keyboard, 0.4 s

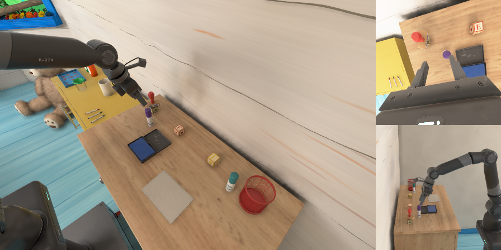R -200 426 550, 25 94 24, 69 0 -73, 54. Camera 569, -1 73 69, 100 1 0

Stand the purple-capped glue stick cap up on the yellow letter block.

> d8 f14 s17 e3
